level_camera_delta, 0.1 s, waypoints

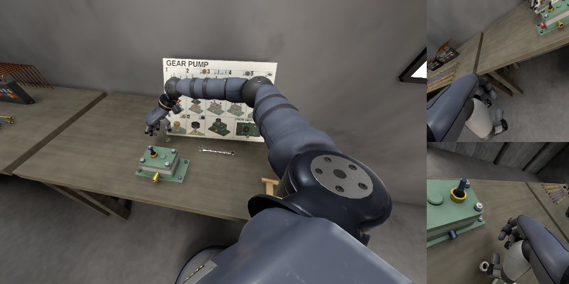R -239 481 479, 0 100 0, -93 0 -37, 15, tips 17 26 106, 18 68 108, 6 44 74, -10 40 66, -21 39 60. L -532 314 -85, 0 100 0, 21 0 -98, 9, tips 18 -30 107, 18 -64 107, 7 -43 74, -10 -40 66, -22 -39 60. Base. Head -42 48. Camera 1414, 0 74 67, 100 0 0

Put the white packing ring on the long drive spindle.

R508518517500494500500t500500500i500500500m500500500l500500500 L501500500500500500501t500500500i500500500m500500500r500500500l500500500 B500500500 E504501
